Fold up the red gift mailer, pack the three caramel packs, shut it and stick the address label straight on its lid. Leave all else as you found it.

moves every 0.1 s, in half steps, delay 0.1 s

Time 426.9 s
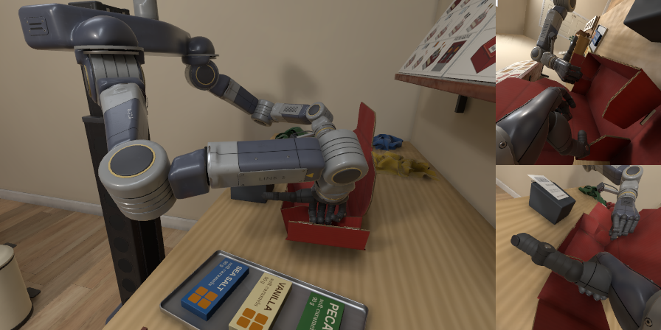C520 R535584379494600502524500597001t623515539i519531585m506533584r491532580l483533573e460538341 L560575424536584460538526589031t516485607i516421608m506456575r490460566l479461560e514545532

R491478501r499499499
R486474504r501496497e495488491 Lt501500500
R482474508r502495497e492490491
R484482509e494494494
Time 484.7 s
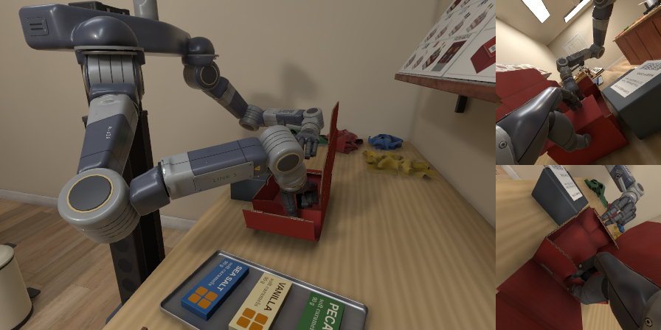C520 R528586391521598493527501596000t520537625i527550624m506547622r490543556l478542551e443549342 L535571443482583448528555579056t514489624i524419625m506418625r490460566l478461560e501552542

Rt503534483m498484488 L483500498502494499500i500501500
L484500500500494500500t501493500i500503500m500503499r500500499l500500499
L487500501500494500500t502491500i500504500m500504499r500500497l501500497
L488500500
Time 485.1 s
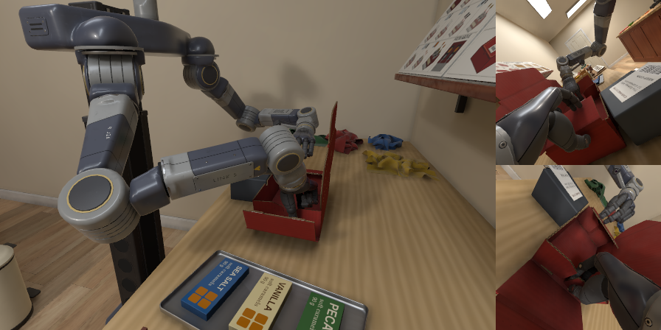C520 R528586391521598493527501596000t520537625i527550624m506547622r490543556l478542551e443549342 L532571443484584448524554580055t513489624i524421625m506418625r490460566l478461560e498553544

Lt502492500m500504500r500500497
Lt502492499i500503500r500500497l500500497
Lt501493499r500500497
Lt501495500i500501500m500502500
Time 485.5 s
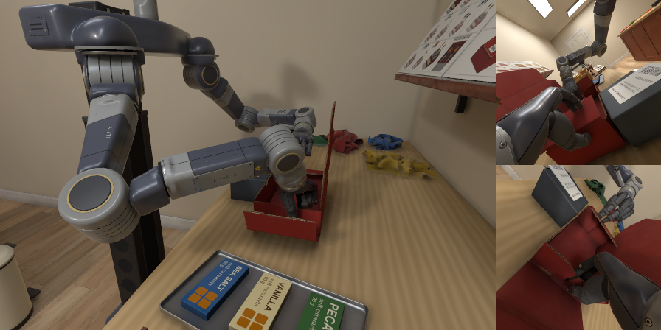C520 R528586391521598493527501596000t520537625i527550624m506547621r490543556l478542551e443549342 L531571443485584448524554581050t514487624i524423625m506421625r490460562l479461556e497554545

Lt501496500m500501500r500499499l500499499
L495502496509502495500t501492500i500501500m500502500l500499500e515482505
L496506493522504487500r500499501l500499501
R496506498 L494512490536504482500t501491500i500503500m500503500
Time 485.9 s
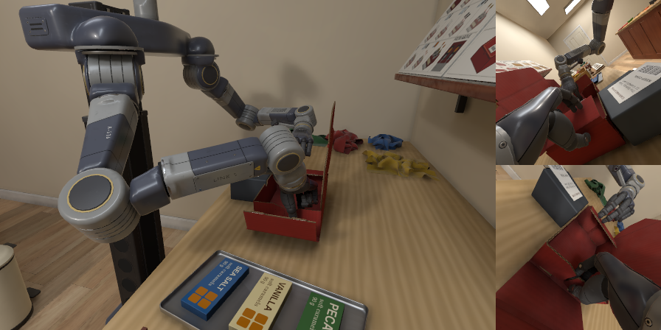C520 R528586391521598493527501596000t520537625i527550624m506547621r490543556l478542551e443549342 L531572443487587452526550583049t514486624i524423625m506421625r490459561l478460555e498552546

R496504498 L492516491539500480500t501492499m500504499
R499502498 L493520492535498477500r500500501l501501501e542444501
R499500498m498483488 L494522494529498478500e536452495
L496522498522498482500t501493499i500503500m500502500e525468495
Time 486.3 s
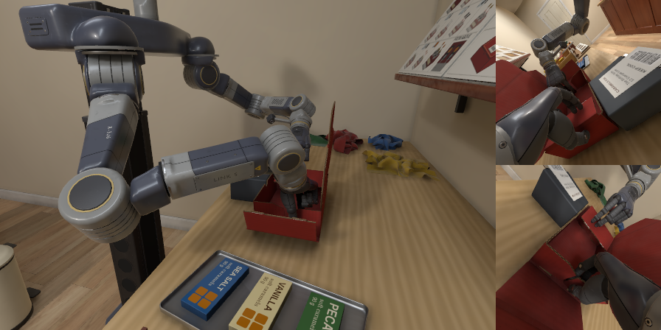C520 R528586391520598493527501596000t520537625i527550624m506547621r490543556l478542551e443549342 L531576443501597477531521593042t515482624i524425625m506425624r490459562l479460556e507540546

L496522500515498486500i500504499m500502500e514480496
R497500499 L498520504511498487500
L499514505506500487500t500495500i500503500m500502500
L500512507506500490500t500495500m500502500
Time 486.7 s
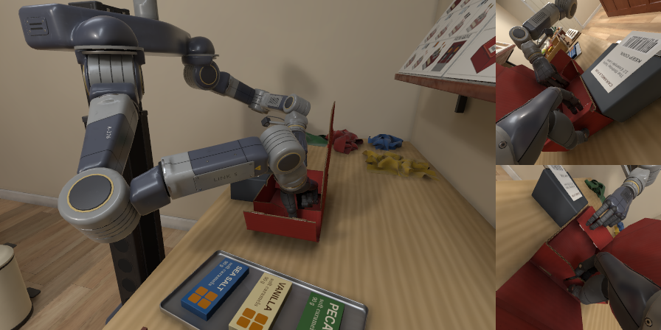C520 R528586391520598493527501596000t520537625i527550624m506547622r490543556l478542551e443549342 L531580444512599488532507595036t515478624i524428624m506427624r490459562l479461556e511535546

L501510509506500494500i500502500
L502508511t500497500i500504500m500503500
L502506511503500498500t500496499
L502504511505500497500m500503500
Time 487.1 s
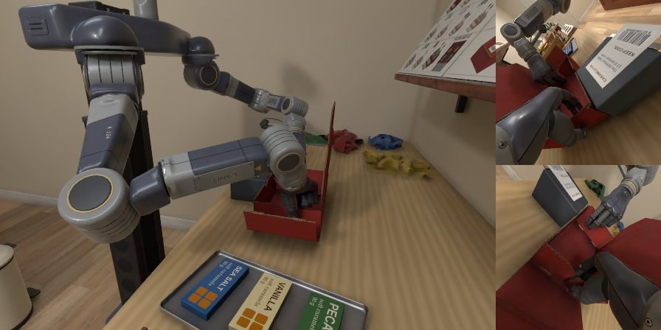C520 R528586391520598493527501596000t520537625i527550624m506547622r490543556l478542551e443549342 L532582446515598491532503595030t515474624i524429625m506430624r490459562l479461556e511534547

L502500508506500499500t500497500i499505500
Ri492486493m498482487 L501502506508500498500t500498500i499505499m500503500
hold
Lt500498500i500505499
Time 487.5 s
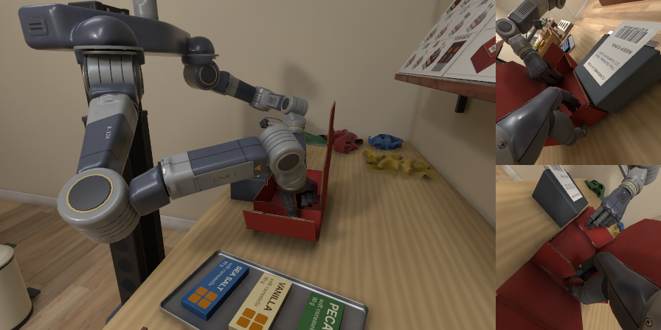C520 R528586391520598493527501596000t520537625i527550624m506547622r490543556l478542551e443549342 L532582447517598496532498595026t516471623i523430625m506431625r490459562l479461556e512532546

R498500501500500500500 L498500501500500500500t500499500
hold
Lt500499499i500506499m500503499
hold
Lt500498500
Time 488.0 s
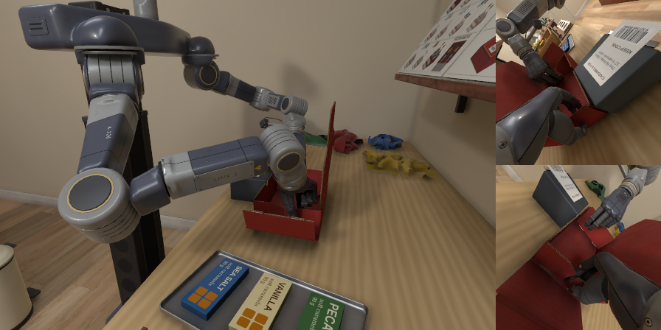C520 R528585391520598493526501596000t520537625i527550624m506547622r490543556l478542551e444549342 L532582447517598496532499595023t516469623i524431625m506432625r490459562l479461556e512532546

R500500500
L500502504504500500500
R499502498502502499500 L503506505511500498500
R499502498t503534483i492486492m498482485 L502508503516500495500
L501510502519500493500
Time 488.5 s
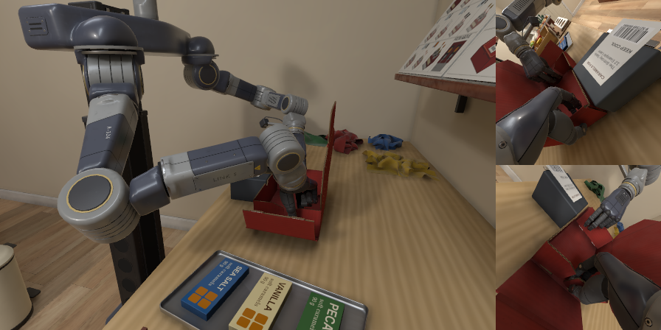C520 R528585391520598494527501596000t520537625i527550624m506547622r490543556l478542551e443549342 L533583447518598500532494595021t516468623i524432625m506433624r490459562l479461556e514531545

L501510502519500493500
R500502500500502500500 L501510502518500494500
Ri495487494m498481486 L501508502512500497500
Li499503500
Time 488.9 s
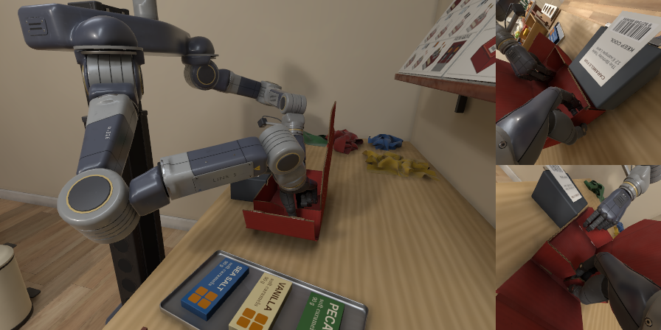C520 R528586391520598494527501596000t520537625i525550623m506547621r490543556l478542551e443549342 L533584447523597512531481593021t516468623i524433625m506433624r490459562l479461556e519526540

hold
Ri492486493 Lt500498499
hold
L501510506503500498500
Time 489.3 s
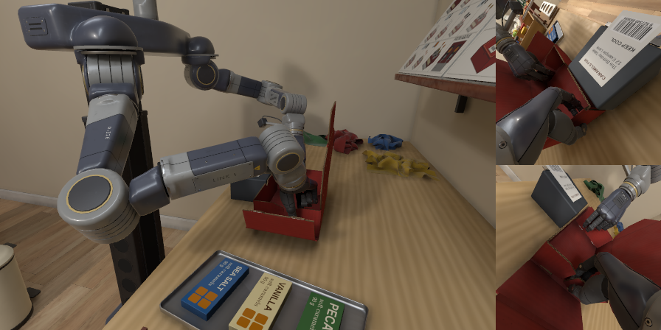C520 R528585391520598494527501596000t520537625i525550624m506547622r490543556l478542551e443549342 L533584447523597513531480593021t516469623i523432625m506433624r490459562l479461556e520526539

Rt503533484i496487493m498481485 L503518505507502496500i500504499
L503524505510502497500
L501524506510500497500t500497499m500502500
Ri498489494 L501518506508500498500t500495499i500504499
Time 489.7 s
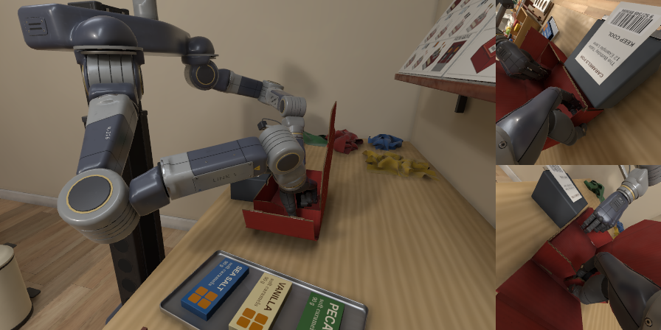C520 R528586391520598494527501596000t520537625i522550624m506547622r490543556l478542551e443549342 L533586447525595517532475591020t516469623i524433625m506434624r490459562l479461556e521525537

Lt500493498i499505499m500503500l500499499e505490497
L502496508t500492498i499505499r500500499
L502482508498498501500t501491498i499506499m500503500
Rt502532484i500489495m498480484 L500480507493498504500t501490498i500507499m500505499
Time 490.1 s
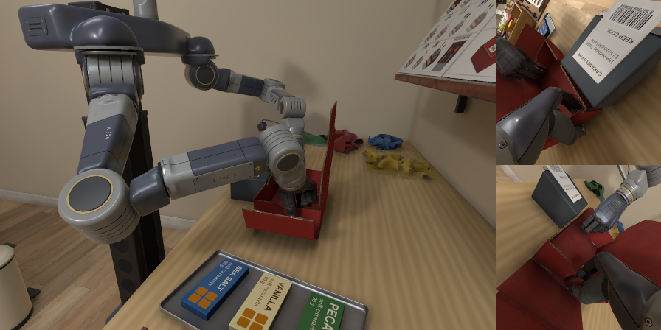C520 R528586391520598494527500596000t520538625i521550623m506547622r490543556l478542551e443549342 L533587447526595520532473591018t515468623i523434625m506435624r490458562l479460556e522523536

L499486505489500504500t501488497i500507499l500500499
L499492505490500503500t502485495i500507498m500505498
Lt502482494i499507498m500505498
Lt502480493i499507498r500501498
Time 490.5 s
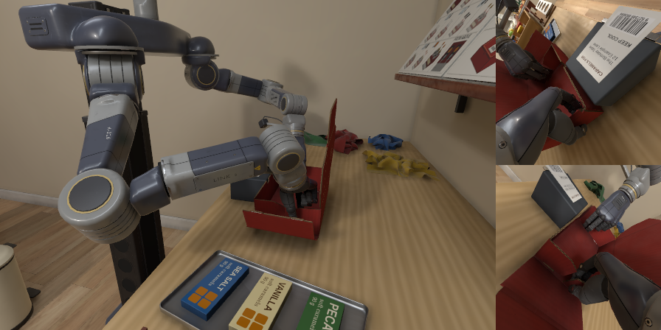C520 R528585391520598494527501596000t520537625i524549623m506548622r490543556l478542551e443549342 L533584448524596515533478592017t515469624i524437625m506438624r490457562l479460555e520524539

Rt501533484i496491496m498479484 Lt502479493i499507499l500500499
Lt503478492i499507498m500505499
Lt503477492i499508498r500501498
Lt503476491
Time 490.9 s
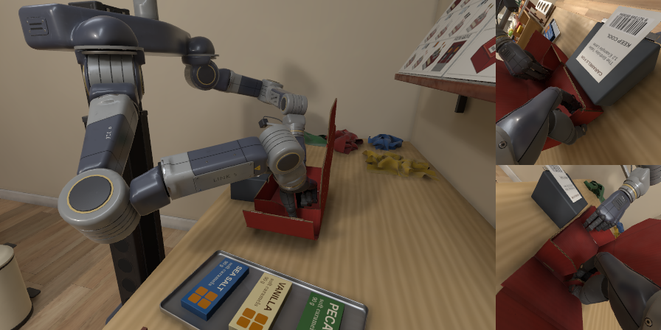C520 R528585391520598494527500596000t520537625i523550624m506548622r490543556l478542551e443549342 L533584448524596515533477592015t515469624i524438625m506439624r490457562l478460554e520524539

R500502496 Lt503475490m500505498r500500498l500499499
Lt503474489i499509497
Lt504473489m500506497
Lt504473489i498510497m500507497
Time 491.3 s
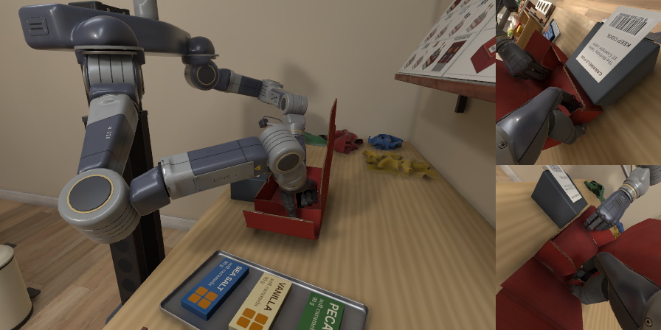C520 R528585391520598494527500596000t520537625i523550624m506548622r490543556l478542551e443549342 L533585448524596515533477592013t515467623i524439625m506440624r490455561l478459553e520524539

Lt504472488r500501499
Lt504471487i498510496l501500499
Rt500532485i498491496m498478483 Lm499506497
Lt504470486i499509496r500501499l500500499
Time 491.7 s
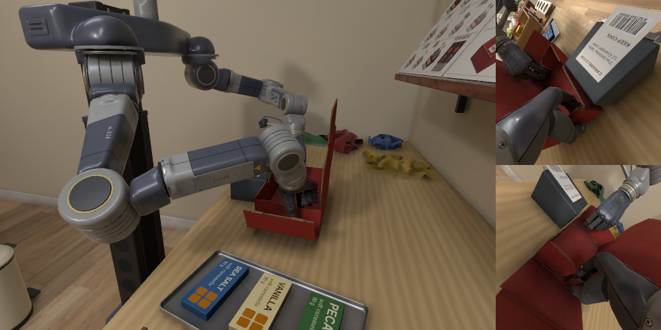C520 R528585391520598494527500596000t520537625i523550624m506548622r490543556l478542551e443549342 L533585448524596515533477592010t515466623i523441624m506442623r490455562l479459553e520524539

Lm499506498
Lt505469485i499509497m500506498r500501499
Lt505468484r500501499l500499499
Lm500506497
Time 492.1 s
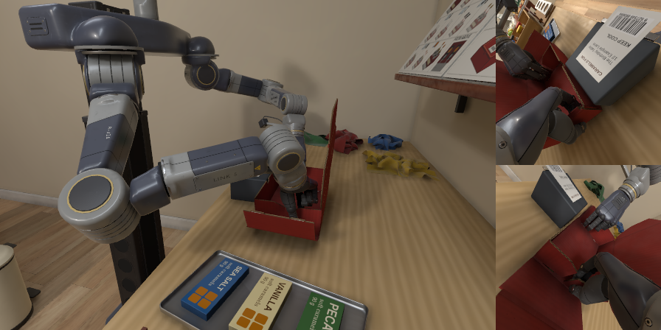C520 R528585391520598494527501596000t520537625i522550624m506548622r490543556l478542551e443549342 L533584448524596515533477592008t515465623i524442624m506443623r490454562l478459552e520524539

L497498499i498510496r500501499
hold
Rt499532485i498492496 L500504500498500501500r500501499
L504514500502500499500
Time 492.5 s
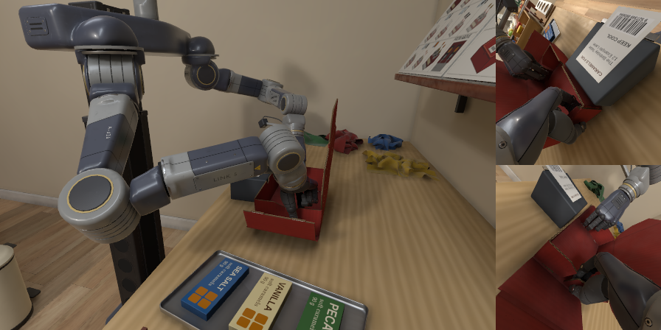C520 R528585391520598494527501596000t520537625i522550624m506548622r490543556l478542551e443549342 L533585448524596515533477592007t515464623i523442624m506443623r489453562l478458551e520524539

L504520500506500499500
L500520500506500499500m500507497
L498514501503500498500r500501499
L498514501t505472485r500501499
